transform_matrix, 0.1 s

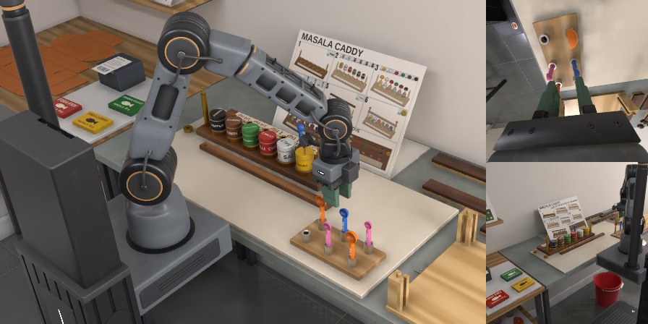R 328 -297 162, 1 0 -100, 100 -1 1, 30. Base. Camera -656 -1101 1096, 56 62 -55, 70 -71 -9
matrix: 0.009 1.000 0.014 0.328 1.000 -0.009 0.003 -0.297 0.003 0.014 -1.000 0.162; gripper: 0.030
base: 0.000 0.000 0.000

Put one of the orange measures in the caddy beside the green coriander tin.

matrix: 0.008 1.000 0.011 0.305 1.000 -0.008 -0.004 -0.343 -0.004 0.011 -1.000 0.160
